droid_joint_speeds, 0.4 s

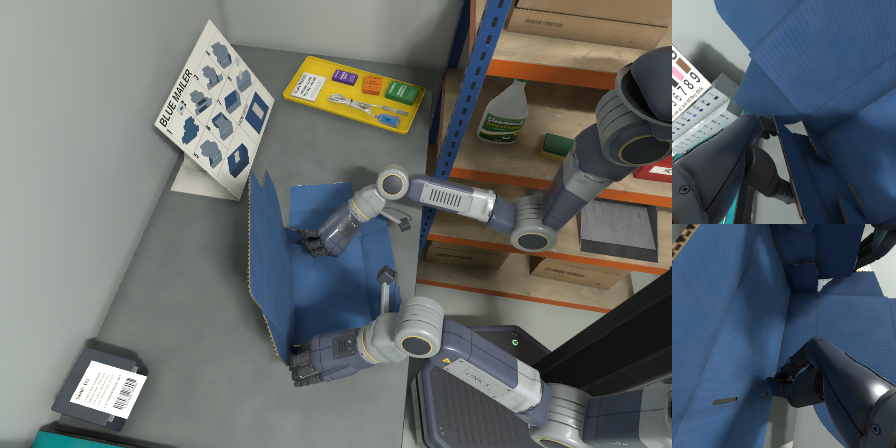R joints 11 12 6 81 41 -55 -111, 573 -241 838, 63 -25 -73, 39 92 2, 0, tips 10 38 124, 21 49 125, 5 51 124, -13 52 123, -39 50 109. L joints -28 25 3 89 -20 -76 26, 547 41 919, 9 0 -100, -99 -5 -9, 96, tips 18 10 123, 21 -106 124, 4 -106 125, -13 -107 122, -28 -104 102. Torso joints 635. Base. Camera 549 269 1760, -2 -52 -85, -100 3 1

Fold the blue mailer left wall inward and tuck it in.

[-0.04, -0.17, -0.03, 0.17, 0.05, 0.28, -0.21, 1.00, 0.000, 0.000, 0.000, 0.000, 0.000, 0.000, 0.000, 0.000, 0.000, 0.000, 0.000, 0.000, 0.000, 0.000, 0.000, -0.01, -0.40, 0.07, 0.41, 0.30, 0.10, 0.08, 0.00, -0.004, 0.002, 0.000, 0.000, 0.000, 0.000, -0.001, -0.003, 0.001, 0.000, 0.000, 0.000, 0.000, 0.000, 0.000, 0.000, 0.000, 0.000, 0.000]
